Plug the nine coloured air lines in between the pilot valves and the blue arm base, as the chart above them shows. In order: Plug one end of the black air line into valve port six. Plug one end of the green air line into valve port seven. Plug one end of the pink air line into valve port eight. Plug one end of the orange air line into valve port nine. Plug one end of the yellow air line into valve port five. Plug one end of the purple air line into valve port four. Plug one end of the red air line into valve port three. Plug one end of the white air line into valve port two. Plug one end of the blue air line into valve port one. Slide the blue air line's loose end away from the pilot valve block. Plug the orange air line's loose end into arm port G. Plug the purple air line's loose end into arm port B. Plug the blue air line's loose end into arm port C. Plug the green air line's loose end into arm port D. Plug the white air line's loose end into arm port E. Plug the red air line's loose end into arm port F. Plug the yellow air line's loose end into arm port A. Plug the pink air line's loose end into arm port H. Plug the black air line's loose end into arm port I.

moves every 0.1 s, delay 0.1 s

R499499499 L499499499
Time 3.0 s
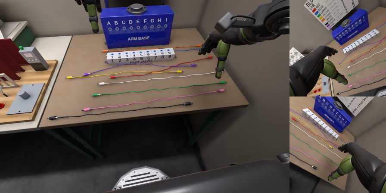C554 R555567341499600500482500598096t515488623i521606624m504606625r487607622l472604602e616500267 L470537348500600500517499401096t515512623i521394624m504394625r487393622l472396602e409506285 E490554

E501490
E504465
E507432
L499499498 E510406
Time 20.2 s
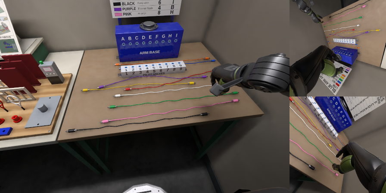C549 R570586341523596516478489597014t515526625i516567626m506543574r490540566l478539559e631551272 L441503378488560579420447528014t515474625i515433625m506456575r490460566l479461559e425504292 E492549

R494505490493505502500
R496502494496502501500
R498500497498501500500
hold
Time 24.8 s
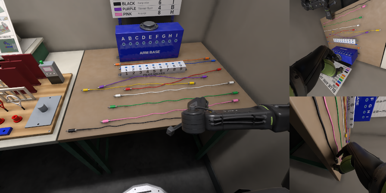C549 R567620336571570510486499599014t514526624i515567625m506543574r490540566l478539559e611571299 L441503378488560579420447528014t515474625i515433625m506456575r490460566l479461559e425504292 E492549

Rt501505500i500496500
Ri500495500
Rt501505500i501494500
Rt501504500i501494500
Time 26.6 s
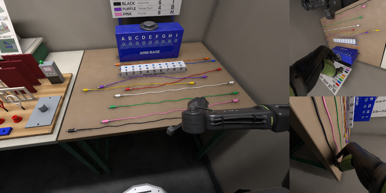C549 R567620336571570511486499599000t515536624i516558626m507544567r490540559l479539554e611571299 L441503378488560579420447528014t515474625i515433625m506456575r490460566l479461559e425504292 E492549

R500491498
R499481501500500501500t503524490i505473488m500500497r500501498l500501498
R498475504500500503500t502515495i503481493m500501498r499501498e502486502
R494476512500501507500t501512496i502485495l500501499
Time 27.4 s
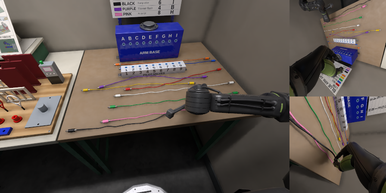C549 R563608345559581508489498599001t515535624i516559626m507545563r490542556l478541551e612565300 L441503378488560579420447528014t515474625i515433625m506456575r490460566l479461559e425504292 E492549

R484490534500502519500t502518494i504480492
R484490533500502519500t502520493i504478491e497496504
R484490533501502519500t503523491i504475489e495498505
R484490534501502519500t504525489i502473487e495500505
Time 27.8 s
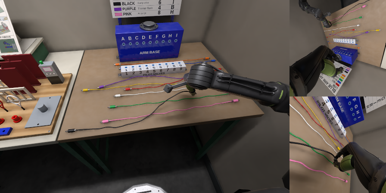C549 R555605359535594506493497600001t515536624i519558626m507545562r490543556l478542551e611563301 L441503378488560579420447528014t515474625i515433625m506456575r490460566l479461559e425504292 E492549

R485492533500502519500t505528487i503470485e495501505
R485491533501503519500i505471486
R485492533501503519500t506528488
R485492533500502519500t506527488
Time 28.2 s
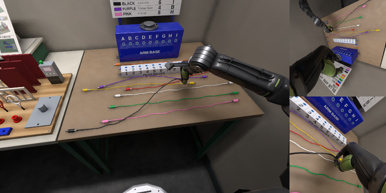C549 R548601374507600505498495600000t514536624i517558626m507545562r490543556l478542551e608563304 L441503378488560579420447528014t515474625i515433625m506456575r490460566l479461559e425504292 E492549

R485492533500502519500
R485492533501503519500
R484493533501503519500
R484493533501503519500
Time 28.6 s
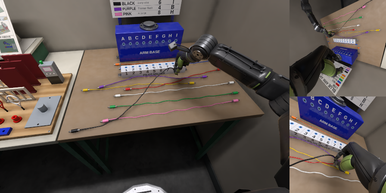C549 R540598389479598505503496600000t514536624i516558626m507545562r490543556l478542551e603566307 L441503378488560579420447528014t515474625i515433625m506456575r490460566l479461559e425504291 E492549

R484494532500503519500
R484494532500502519500
R484494532501502519500e476504513
R485495531501503518500
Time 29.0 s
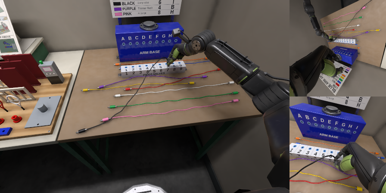C549 R533595403452588506508498600000t514536624i516558626m507545562r490543556l478542551e594569312 L441502378488560579420447528014t515474625i515433625m506456575r490460566l479461559e425504291 E492549

R486497529501503516500
R488505521500502512500
R492512512500501507500
R496513504501501503500t506525490i504474488
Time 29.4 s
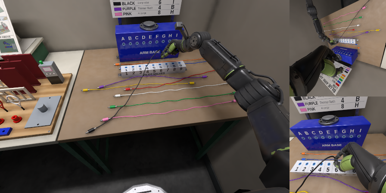C549 R526594416433574508512500599000t514536624i516558626m507545562r490543556l478542551e584570317 L441503378488560579420447528014t515474625i515433625m506456575r490460566l479461559e425504291 E492549

R499509500t505517494i502482493
Rt505513496i501486495
R499501498500500500500i502486495
R499499498
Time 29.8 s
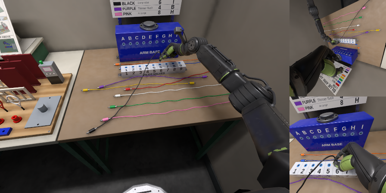C549 R525598417431572509512500599001t517535624i516558626m507545562r490543556l478542551e582573317 L441502378488560579420447528014t515474625i515433625m506456575r490460566l479461559e425504291 E492549

Rt501514495
hold
hold
hold
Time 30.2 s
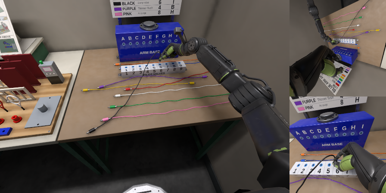C549 R525598417431572509512500599002t518535624i516558626m507545562r490543556l478542551e582573317 L441503378488560579420447528014t515474625i515433625m506456575r490460566l479461559e425504291 E492549

hold
hold
R500498498
hold
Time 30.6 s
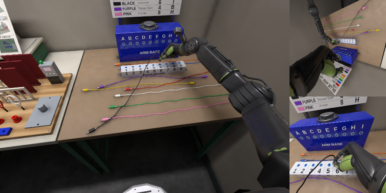C549 R525598417431572509512500599002t518535624i516558626m507545562r490543556l478542551e582573317 L441503378488560579420447528014t515474625i515433625m506456575r490460566l479461559e425504291 E492549

R500499498t500514495
hold
hold
hold
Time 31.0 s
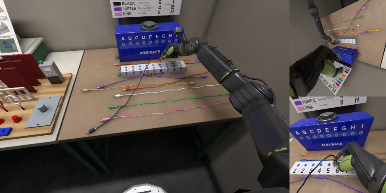C549 R526598417431572509512500599002t517535624i516558626m507545562r490543556l478542551e582573317 L441503378488560579420447528014t515474625i515433625m506456575r490460566l479461559e425504291 E492549

hold
hold
hold
hold
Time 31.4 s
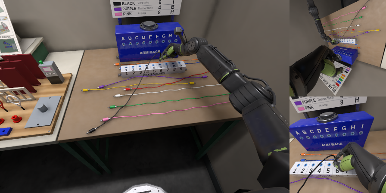C549 R526598417431572509512500599002t517535624i516558626m507545562r490543556l478542551e582573317 L441503378488560579420447528014t515474625i515433625m506456575r490460566l479461559e425504291 E492549

hold
Rt499514495
R500500499501500500500
R500502499502500500500
R500503499503500501500
R500503500504500501500
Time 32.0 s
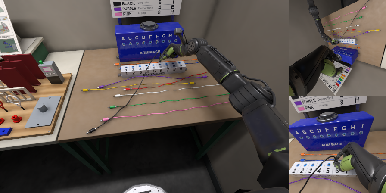C549 R526599417431572509512499599002t515535624i516558626m507545562r490543556l478542551e582573317 L441503378488560579420447528014t515474625i515433625m506456575r490460566l479461559e425504291 E492549

R500503500
R500501499
hold
hold
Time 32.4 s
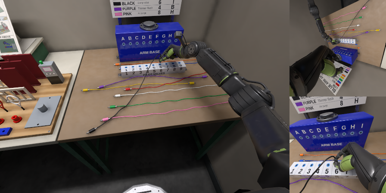C549 R526600418431571512512495599002t514535624i516558626m507545562r490543556l478542551e583575316 L441503378488560579420447528014t515474625i515433625m506456575r490460566l479461559e425504291 E492549

R499499498
R499501497t502514496
hold
R500501498
R500501499
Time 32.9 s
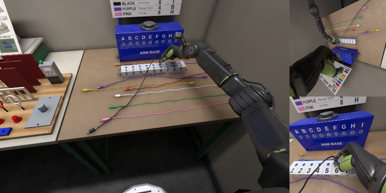C549 R526601417431571512512495599002t515535624i516558626m507545562r490543556l478542551e583575316 L441503378488560579420447528014t515474625i515433625m506456575r490460566l479461559e425504291 E492549

R499503499
R499504498
R499505498
R500504498499500500500
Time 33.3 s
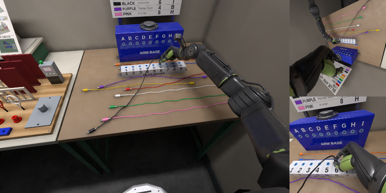C549 R526603418430571512512495599002t515535624i516558626m507545562r490543556l478542551e582576316 L441503378488560579420447528014t515474625i515433625m506456575r490460566l479461559e425504291 E492549

Rt502517494i503483494
R500503498t502520492i503481492
Rt503523491i504478491
Rt503525490i505475489
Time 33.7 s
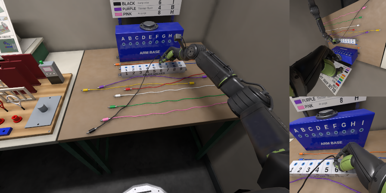C549 R526603418430571512512496599001t516536624i516558626m507545562r490543556l478542551e582576316 L441503378488560579420447528014t515474625i515433625m506456575r490460566l479461559e425504292 E492549

Rt503527488i505472487
R500503498t503528487i506471486
R500509497
R500516496t503527488
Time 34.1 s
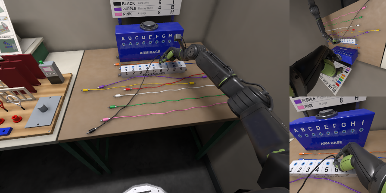C549 R526603418430571512512496599000t516536624i516558626m507545562r490543556l478542551e582576316 L441503378488560579420447528014t515474625i515433625m506456575r490460566l479461559e425504292 E492549

R500518496
R500519496
R500518495
R500517494
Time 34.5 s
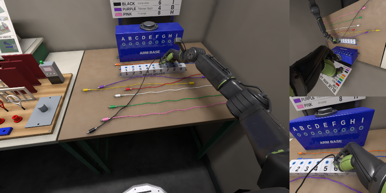C549 R526606418430570513513495599000t518537624i516559626m507545562r490543556l478542551e582578316 L441503378488560579420447528014t515474625i515433625m506456575r490460566l479461559e425504292 E492549

R499518493
R498518493i506469485
R497518494
R497518496
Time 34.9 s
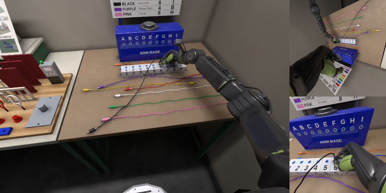C549 R526607417429569514513494599000t520539623i516561627m507545562r490543556l478542551e583579315 L441503378488560579420447528014t515474625i515433625m506456575r490460566l479461559e425504292 E492549

hold
R498513497
R499502500
R499490502
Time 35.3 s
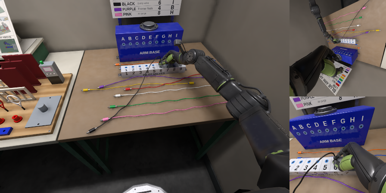C549 R526607418430570513513495599000t520539623i516560627m507545562r490543556l478542551e582579315 L441503378488560579420447528014t515474625i515433625m506456575r490460566l479461559e425504292 E492549

R499489502
hold
hold
hold
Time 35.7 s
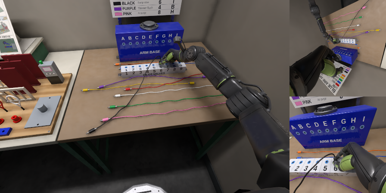C549 R526606417431571510512497599000t518537624i516559626m507545562r490543556l478542551e581577315 L441503378488560579420447529014t515474625i515433625m506456575r490460566l479461559e425504291 E492549

hold
R500495499
R500498498t501520492i504477491
R500499498t500507498i501492498
